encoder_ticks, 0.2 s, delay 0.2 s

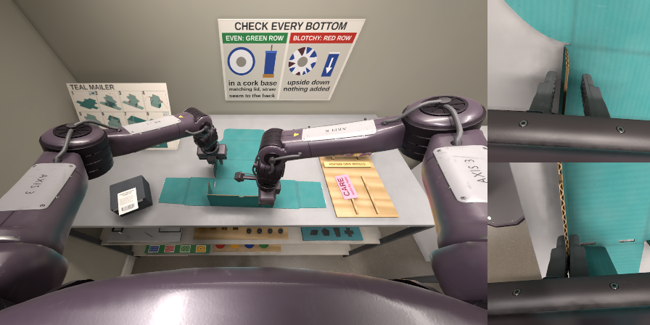R joints 87 23 -114 102 -65 -8 79, 408 -71 79, 0 0 -100, 100 -3 0, 3. L joints 75 21 -103 63 -57 -10 130, 604 118 42, 21 -5 -98, -2 -100 5, 30. Torso joints 825. Base. Head 0 54. Camera 130 1 706, 58 0 -82, 0 -100 0
3038,2313,749,3205,1304,1960,2946,3,2907,2286,881,2767,1402,1929,3533,30,825,0,0,2048,2048,2668

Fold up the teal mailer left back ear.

3037,2318,748,3207,1308,1958,2942,0,2909,2272,871,2749,1387,1916,3532,30,825,0,0,2048,2047,2668
